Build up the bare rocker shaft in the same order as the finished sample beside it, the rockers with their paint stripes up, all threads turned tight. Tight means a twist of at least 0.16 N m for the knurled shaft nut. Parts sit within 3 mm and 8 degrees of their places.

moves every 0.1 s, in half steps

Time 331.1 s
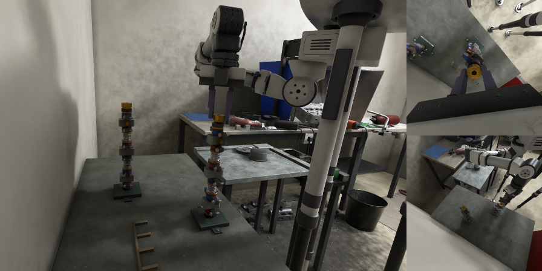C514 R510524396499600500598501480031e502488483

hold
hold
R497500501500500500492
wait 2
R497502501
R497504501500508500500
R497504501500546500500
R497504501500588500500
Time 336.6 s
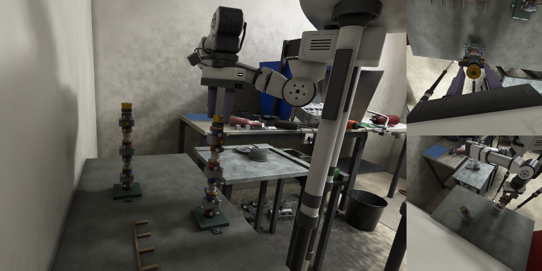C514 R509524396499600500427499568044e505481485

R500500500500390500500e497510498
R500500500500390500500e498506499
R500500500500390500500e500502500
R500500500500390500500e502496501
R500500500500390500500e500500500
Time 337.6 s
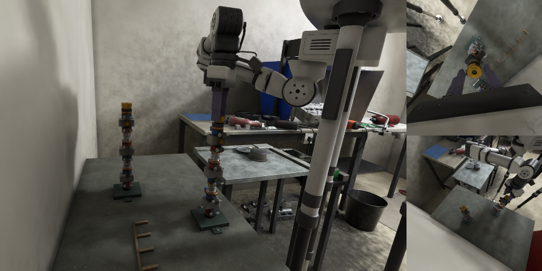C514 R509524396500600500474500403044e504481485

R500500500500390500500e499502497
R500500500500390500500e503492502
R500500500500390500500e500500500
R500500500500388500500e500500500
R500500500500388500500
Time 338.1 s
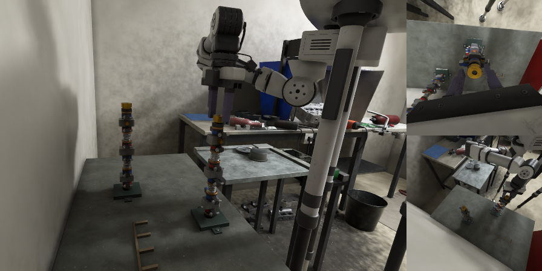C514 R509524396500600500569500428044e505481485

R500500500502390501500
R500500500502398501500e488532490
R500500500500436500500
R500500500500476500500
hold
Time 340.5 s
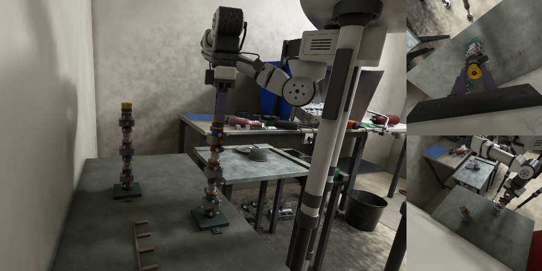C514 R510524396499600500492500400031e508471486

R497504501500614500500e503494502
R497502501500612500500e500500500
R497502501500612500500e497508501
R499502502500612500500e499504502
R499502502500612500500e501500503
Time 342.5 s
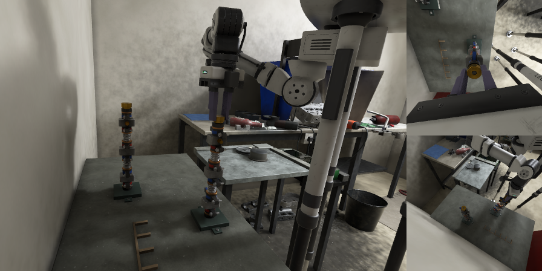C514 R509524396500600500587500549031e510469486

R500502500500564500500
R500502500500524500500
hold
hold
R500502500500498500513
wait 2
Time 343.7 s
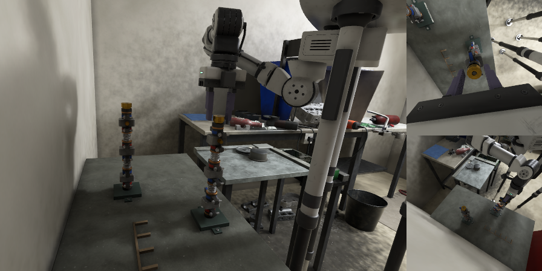C514 R509525396500600500594500533044e510467486

R500500500500414500500e478544498
R498500499500396500500
R498500499500392500500
R500500500499392502500e483548494
R502502501500392500500
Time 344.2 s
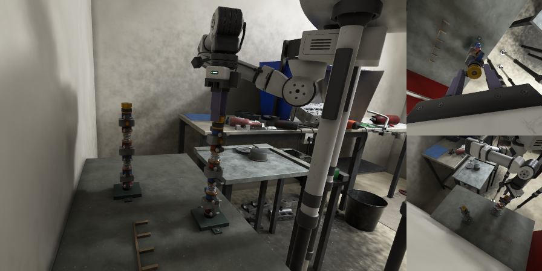C514 R509524396500600500532500595044e505479485

R500502500500392500500e495514497
R498500499500392500500e502494501
R500498500500392500500e503490502
R502500501500392500500e500500500
R500502500500392500500e502496501
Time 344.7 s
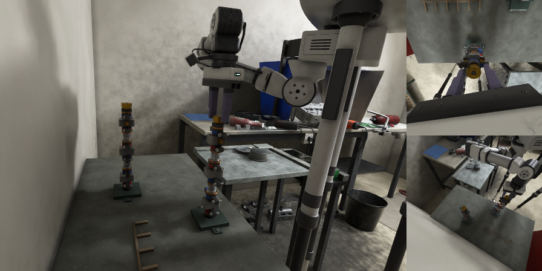C514 R509524396500600500437500578044e505481485

R500500500500392500500
R500500500500392500500e500500500
R500500500500392500500e498504499
R500500500500392500500e503490502
R501500498500390500500
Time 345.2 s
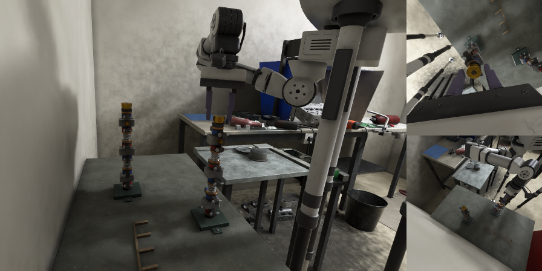C514 R509525396500600500401500489044e504481484

R500500500500392500500e502494504
R500500500500392500500e501500503
R500500500500392500500e500500500
R500500500500392500500e498504499
R500500500500392500500e502496501
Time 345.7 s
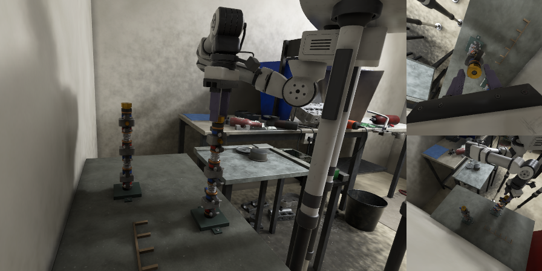C514 R509525396499600500456500410044e504481484

R500500500500392500500e501500503
R500500500500392500500e502496501
R500500500500392500500e502496501
R500500500500392500500e498506499
R500500500500398500500e500500500
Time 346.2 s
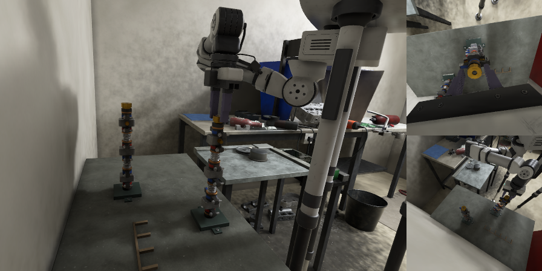C514 R509525396500600500553500415044e504481485

R500500500500436500500
R500500500502476501500
hold
R500500500500500500480
R500500500
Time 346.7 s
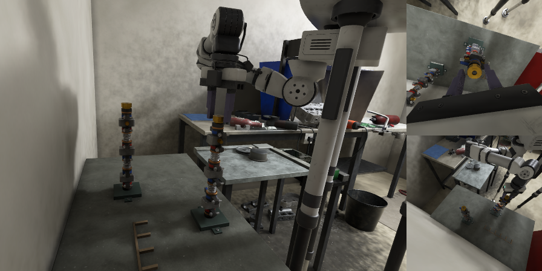C514 R509525396499600500575501434044e504481484

hold
hold
hold
hold
hold
R499500502500502500492
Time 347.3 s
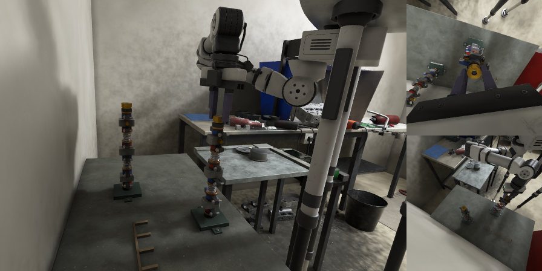C514 R510525396500600500575500434031e504481484

hold
hold
hold
R499502502500506500500
R499502502500544500500
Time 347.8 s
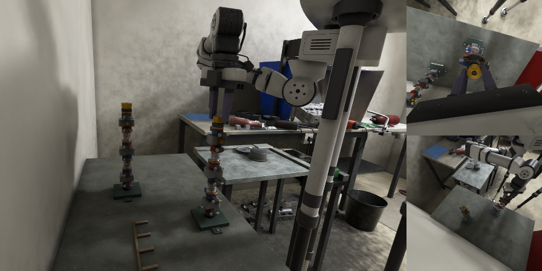C514 R510525396500600500571500429031e504481485

R499502502500584500500
R499502502500604500500
R499502502500608500500
R499502502500610500500e512474503
R499502502500610500500e508484503
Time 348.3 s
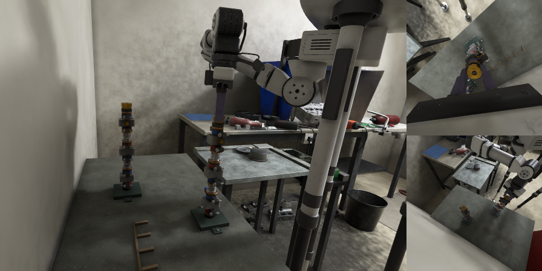C514 R510525396499600500483500401031e508472486

R499502502500608500500e500500500
R499502502500608500500e503496502
R499502502500610500500e500502500
R499502502500610500500e499502502
R499502502500608500500e497508501
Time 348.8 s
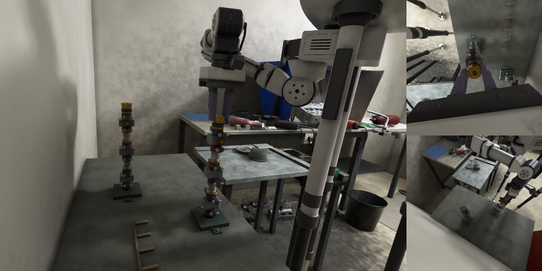C514 R510525396500600500408500461031e508471486

R499502502500606500500e502500501
R499502502500608500500e499504502
R499502502500608500500e502496501
R499502502500608500500e501500503
R499502502500608500500e503496502
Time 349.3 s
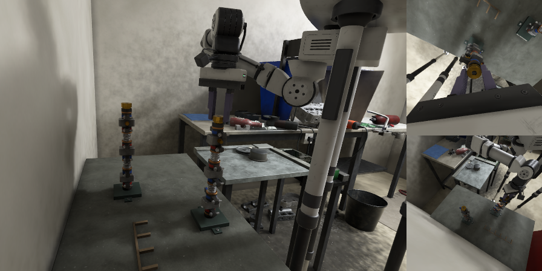C514 R509525396500600500418500557031e509471486

R499500502500608500500e500500500
R499500502500608500500e497508501
R499500502500606500500e499502502
R499500502500608500500e500502500
R499500502500610500500e502496501
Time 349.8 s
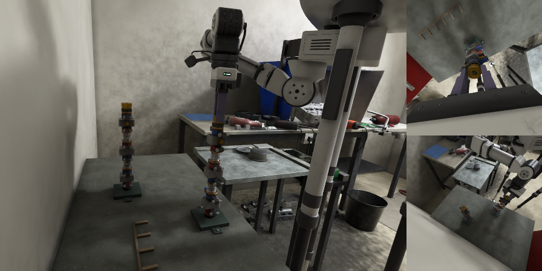C514 R509525396500600500502500600030e508471486

R499500502500602500500e503494502
R499500502500564500500
R500502500500524500500e500502500
hold
hold
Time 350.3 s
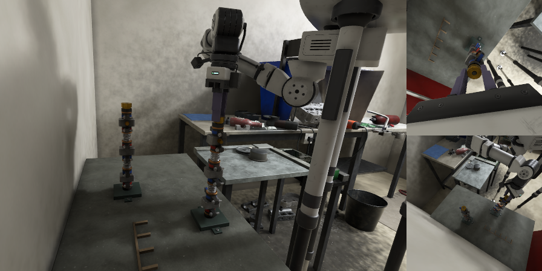C514 R509525396499600500540500592031e509471486

R500502500500530500500e502494501
R500500500500554500500e496508500
R500500500500540500500
R500500500500516500500e496510500
hold
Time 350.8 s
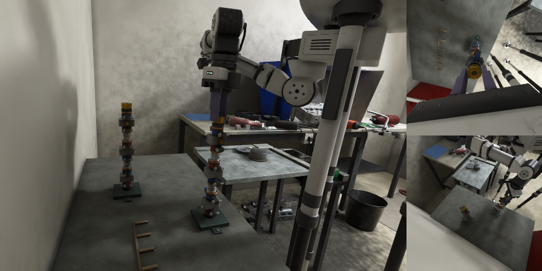C514 R509525396499600500561500579031e508472486

hold
R500500500500502500524
hold
hold
hold
hold
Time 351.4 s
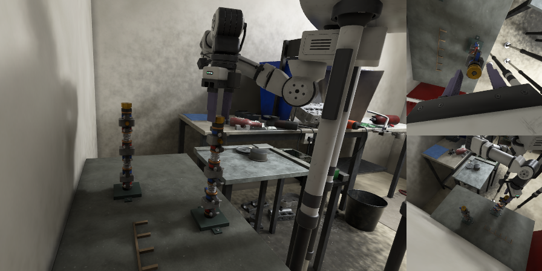C514 R509525396499600500562500579055e508472486

hold
R500498500
R500488500
R500472500
R500448500
R500430500
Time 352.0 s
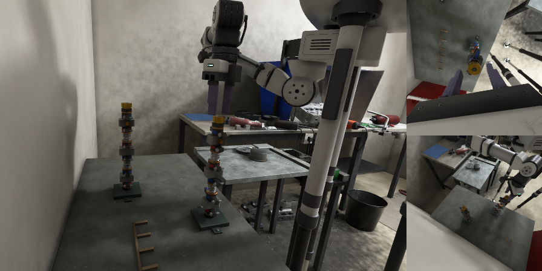C514 R509519396499600500562500578055e509469485

R500420500
R500422500e510472492
R500438500e507480493
R500458500e504486493
R500478500
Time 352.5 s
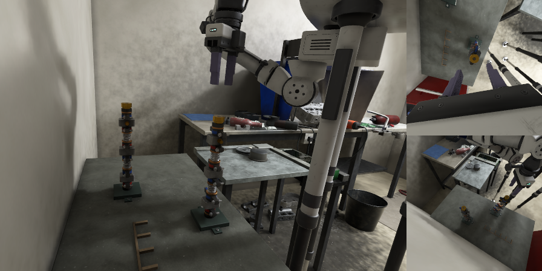C514 R509501396499600500562500578055e512463484

hold
R500500500
hold
hold
hold
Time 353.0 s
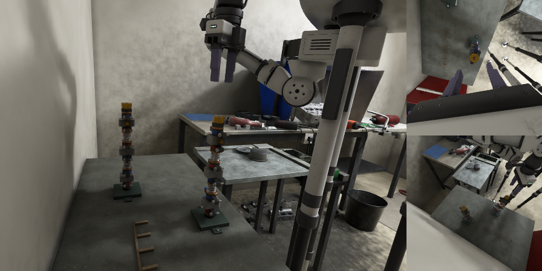C514 R509500396499600500562500578055e512462483

hold
hold
hold
hold
hold
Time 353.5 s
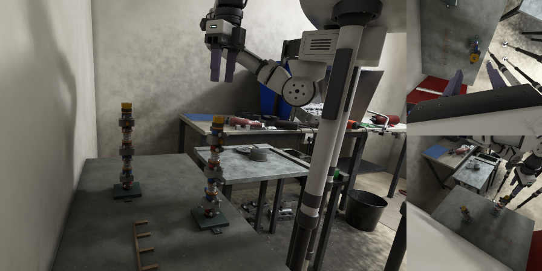C514 R509500396499600500562500578055e512462483

done
